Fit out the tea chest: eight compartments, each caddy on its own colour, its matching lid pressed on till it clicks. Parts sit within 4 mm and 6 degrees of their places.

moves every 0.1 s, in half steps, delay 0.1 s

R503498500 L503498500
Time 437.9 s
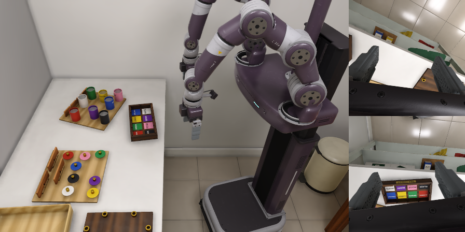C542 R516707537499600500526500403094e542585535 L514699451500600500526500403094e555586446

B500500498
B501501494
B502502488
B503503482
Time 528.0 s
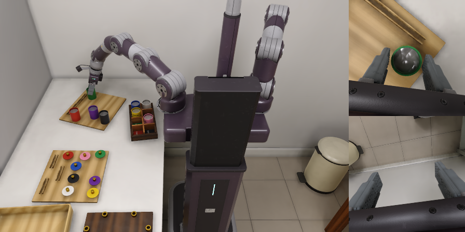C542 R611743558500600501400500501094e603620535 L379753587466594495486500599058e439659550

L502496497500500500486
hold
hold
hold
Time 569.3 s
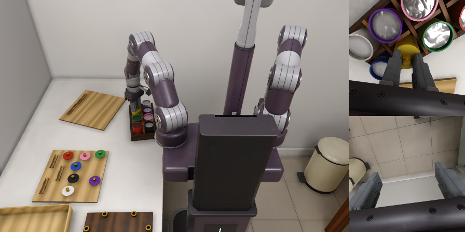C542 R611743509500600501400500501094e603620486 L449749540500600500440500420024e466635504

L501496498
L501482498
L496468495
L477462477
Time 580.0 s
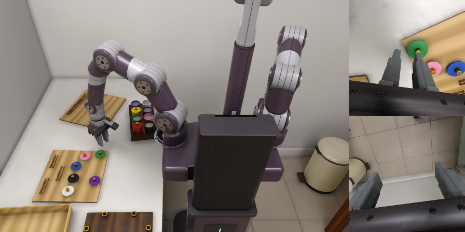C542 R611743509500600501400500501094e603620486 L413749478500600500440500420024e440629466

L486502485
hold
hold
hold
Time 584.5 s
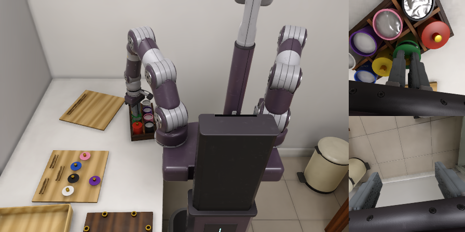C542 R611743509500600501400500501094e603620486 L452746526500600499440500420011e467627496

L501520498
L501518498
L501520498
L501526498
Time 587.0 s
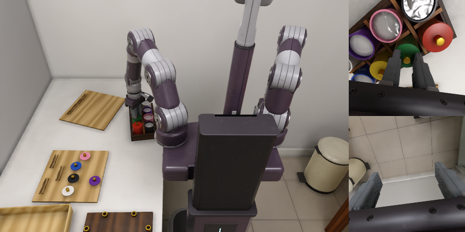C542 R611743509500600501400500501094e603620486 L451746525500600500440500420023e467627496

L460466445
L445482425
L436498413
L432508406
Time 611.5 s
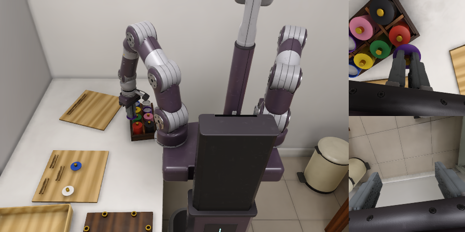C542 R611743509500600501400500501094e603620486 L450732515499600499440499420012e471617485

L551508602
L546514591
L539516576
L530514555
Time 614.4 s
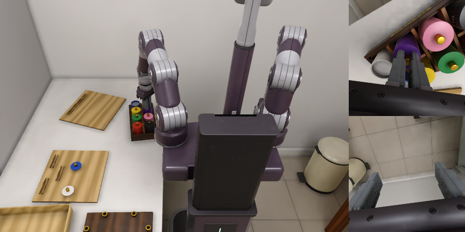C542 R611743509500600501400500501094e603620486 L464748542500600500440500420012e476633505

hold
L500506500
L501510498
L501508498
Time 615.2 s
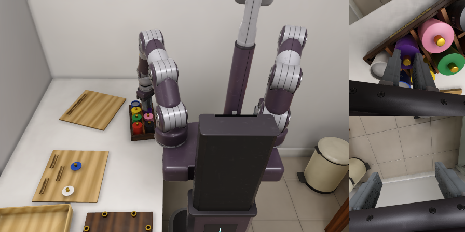C542 R611743509500600501400500501094e603620486 L464749542500600500440500420024e475634505

L500498500
L500484500
L496466495
L480460473
L459466451
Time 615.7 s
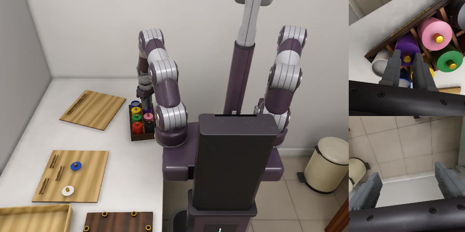C542 R611743509500600500400500501094e603620486 L464746542500600500440500420024e476632504

L440480433
L430494422
L427504417
L425508415
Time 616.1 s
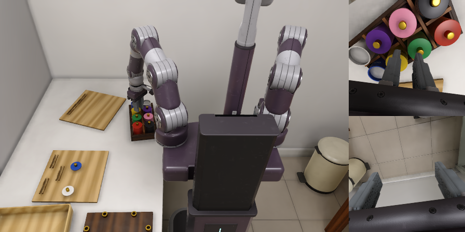C542 R611743509500600501400500501094e603620486 L452741529500600500440500420024e469626495

L425510415
L427508417
L427508417
L427510417
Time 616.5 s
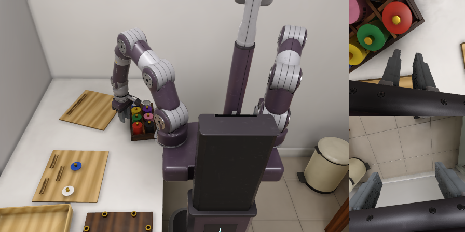C542 R611743509500600501400500501094e603620486 L434744510500600500440500420024e456626484

L425510415
L425508415
L426508418
L424508417
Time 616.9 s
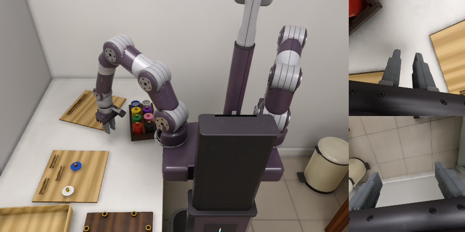C542 R611743509500600501400500501094e603620486 L418746492500600500440500420024e445628473

L427508417
L427510417
L425510415
L426508418
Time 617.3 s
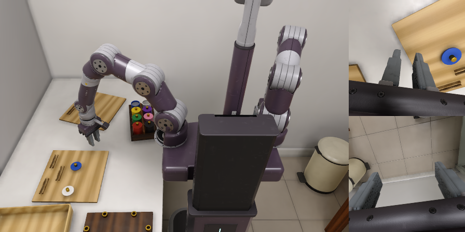C542 R611743509500600501400500501094e603620486 L404748477500600500440500420024e438631465

L436508428
L446506438
L460504452
L474502472
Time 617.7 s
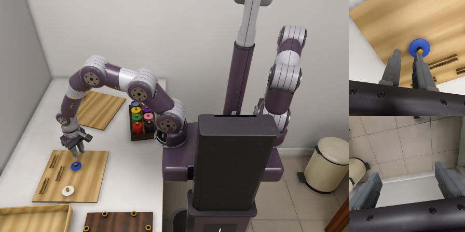C542 R611743509500600501400500501094e603620486 L390750462500600500440500420024e431637455

L486500485
hold
L501498498500500500500
hold
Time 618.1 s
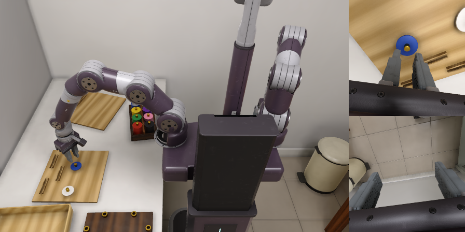C542 R611743509500600501400500501094e603620486 L386750458500600500440500420024e429639453

hold
L501512498
L503530500
L503544500
L503548500
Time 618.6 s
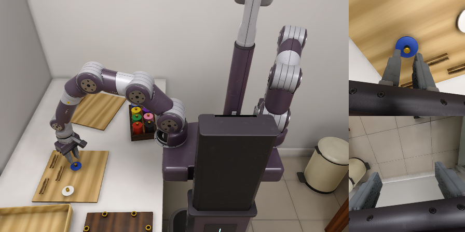C542 R611743509500600501400500501094e603620486 L386755458500600500440500420024e427643453

L501540498
L501528498
hold
L503502500
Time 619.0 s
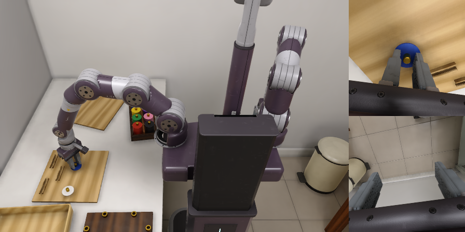C542 R611743509500600501400500501094e603620486 L386762458500600500440500420024e425648453

hold
L503498500500500500476
hold
hold
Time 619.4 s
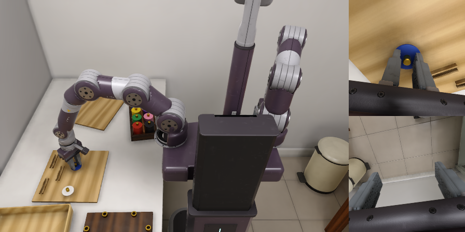C542 R611743509500600501400500501094e603620486 L386763458500600500440500420012e425648453

hold
L500496500
L502480501
L505464506
L521456529
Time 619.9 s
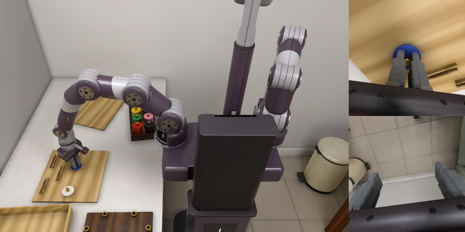C542 R611743509500600501400500501094e603620486 L386761458500600500440500420012e426645454

L535456554
L547462575
L557470586
L559474593
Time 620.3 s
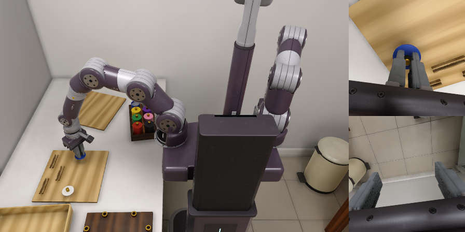C542 R611743509500600501400500501094e603620486 L393753468499600499440499420012e431638460

L559476593
L559478593
L560480591
L562480593
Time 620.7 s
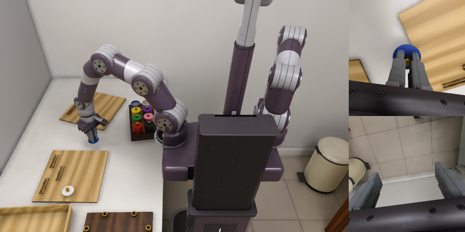C542 R611743509500600501400500501094e603620486 L406748491499600499440499420012e442632475

L559478593
L559478593
L560480591
L559480593
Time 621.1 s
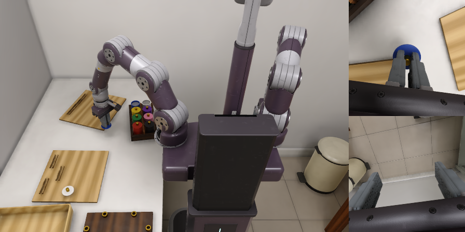C542 R611743509500600501400500501094e603620486 L419743510500600499440499420012e451629485

L558480595500500500500
L558482592
L559484593
L561484594
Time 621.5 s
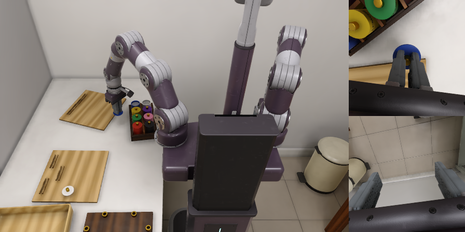C542 R611743509500600501400500501094e603620486 L432740530499600499440498420012e460630495

L560486591
L552488583
L544492570
L532494552
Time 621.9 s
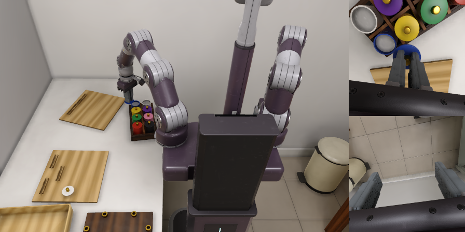C542 R611743509500600501400500501094e603620486 L443737549500600499440499420012e467634504

L521494532
L511496515
hold
L501498498502500501500
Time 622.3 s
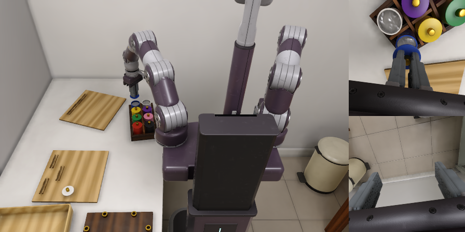C542 R611743509500600501400500501094e603620486 L447736555500600499440499420012e468635506

hold
hold
L500512497
L500528497
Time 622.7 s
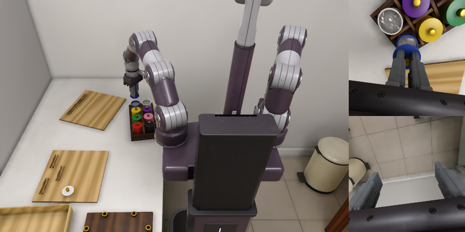C542 R611743509500600501400500501094e603620486 L447737555499600500440499420012e469635506

L502540497
L502546497
L501536498
L501526498
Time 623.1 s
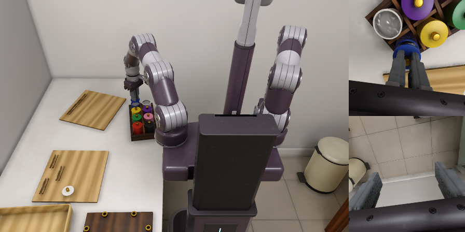C542 R611743509500600501400500501094e603620486 L448745555500600499440499420012e467640508

L501520498
L501520498
L501520498
L498528499
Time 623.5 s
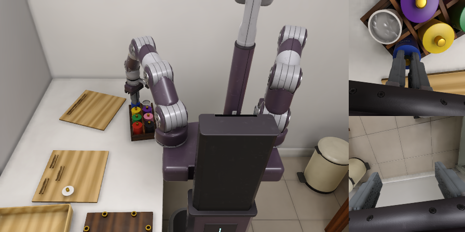C542 R611743509500600501400500501094e603620486 L448749555500600500440500420012e467643510

L498530499
L498528499
L498516499
L498504499
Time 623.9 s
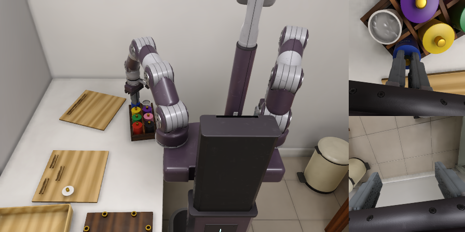C542 R612743508500600501400500501094e603620486 L448749555499600500440500420012e467644510

L498494499
L498486499
hold
L501490498
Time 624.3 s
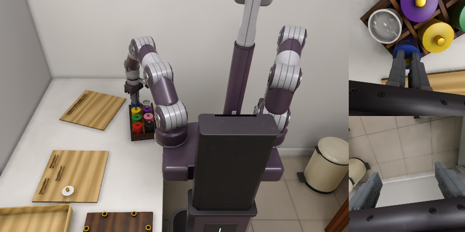C542 R611743509500600500400500501094e603620486 L447748555500600499440499420012e467642509

hold
hold
L501504498
L501510498
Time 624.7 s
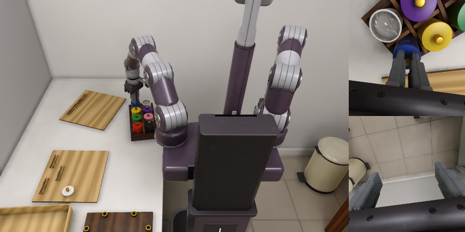C542 R611743509500600501400500501094e603620486 L447748555499600500440499420012e467642509

L501508498
L501502498500500500512
hold
hold
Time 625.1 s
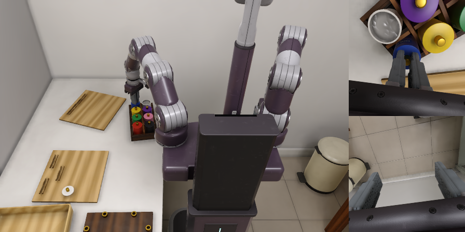C542 R611743509500600501400500501094e603620486 L448749555499600499440499420024e467643510

hold
L500498500
L501482498
L497466493
L485460465
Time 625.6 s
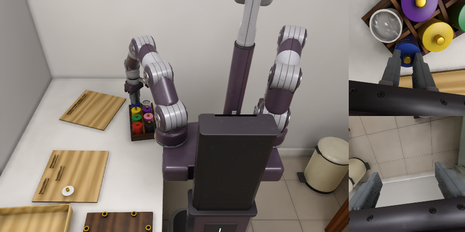C542 R611743509500600500400500501094e603620486 L447746555499600500440499420024e467640508

L472464436
L462478412
L455494400
L452504395
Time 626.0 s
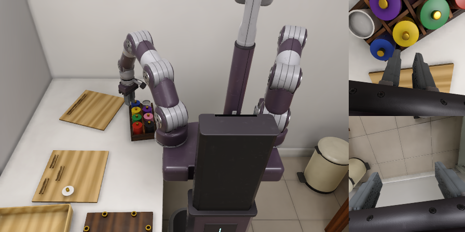C542 R611743509500600501400500501094e603620486 L440741538499600500440500420024e463632498

L452506395
L451506392498500499500
L453506393
L453508393
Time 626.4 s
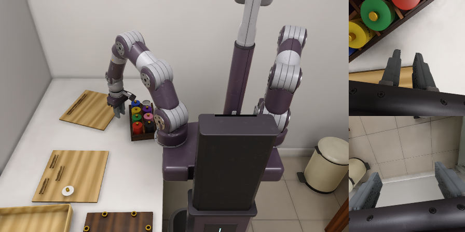C542 R611743509500600501400500501094e603620486 L429743516500600500440500420024e455628487

L453506393
L453506393
L452506395
L452508395
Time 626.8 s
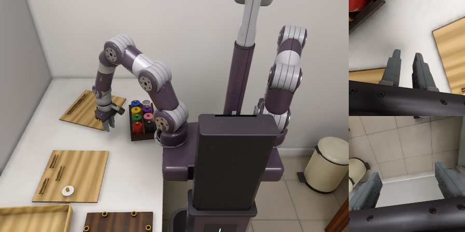C542 R611743509500600501400500501094e603620486 L418745494500600500440500420024e448627475

L451508392
L453508393
L453506393
L452506395
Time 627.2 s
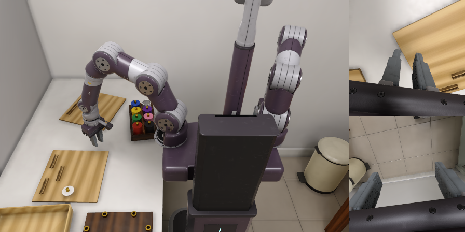C542 R611743509500600501400500501094e603620486 L408746471500600500440500420024e440629461

L452508395
L452508395
L452506395500500500500
L451506392
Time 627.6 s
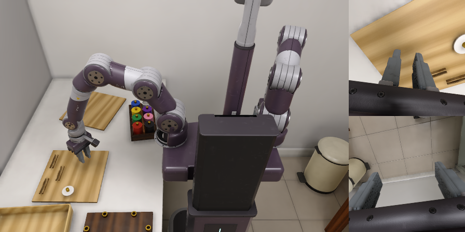C542 R611743509500600501400500501094e603620486 L397748449500600501440501420024e435632448

L453508396
L458506404
L464506419
L474504440
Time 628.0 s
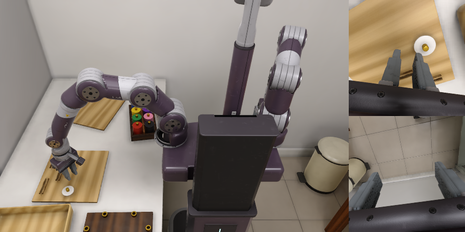C542 R611743508500600501400500501094e603620486 L388750429500600501440501420024e431638436

L483502461
L491500481
L497498493
hold
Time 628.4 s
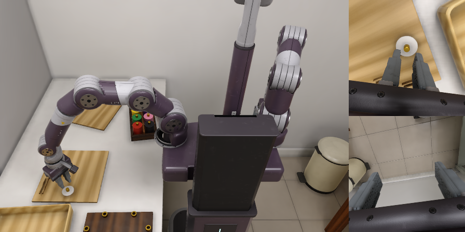C542 R611743509500600501400500501094e603620486 L385750424500600500440500420024e430640433

hold
hold
hold
L502498501
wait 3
L502514501
L502530501
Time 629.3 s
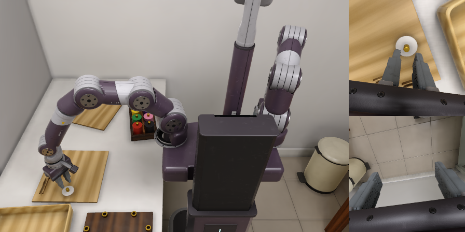C542 R611743509500600501400500501094e603620486 L385750424500600500440500420024e429641433

L502542501
L502548501
L502540501
L502526501
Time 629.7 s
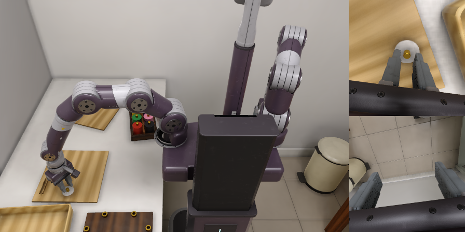C542 R611743508500600501400500501094e603620486 L386760425500600500440500420024e426648432

L503512500
hold
hold
L502498501500498500476
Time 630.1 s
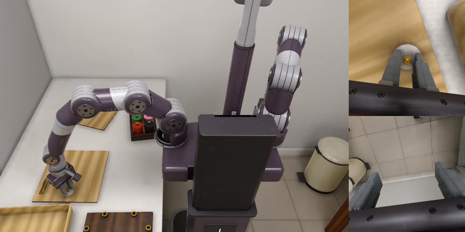C542 R611743509500600501400500501094e603620486 L386763425500600500440500420024e426649432

hold
hold
hold
L502496501
L502480501
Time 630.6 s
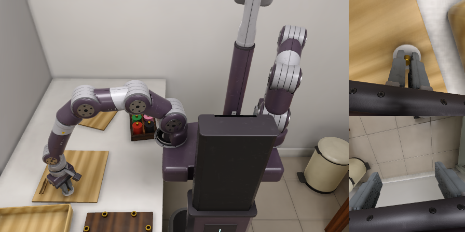C542 R611743508500600501400500501094e603620486 L386763425500600500441500419012e426649432

L505462506
L520452531
L536454560
L547460579500502500500
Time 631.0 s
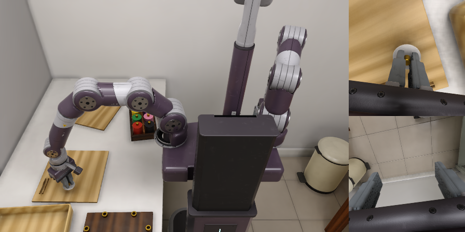C542 R611743508500600501400500501094e603620486 L388755429500600500441500419012e428643434

L553466588
L555470595
Re498500499 L558472598e526458560
L558474598
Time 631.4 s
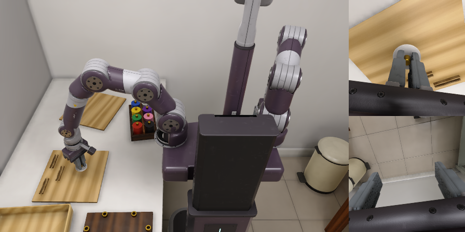C542 R611743509500600501400500501094e603620486 L399749448499600499440499420012e435633446

L557474596
L557474599
L557472599
L557474596
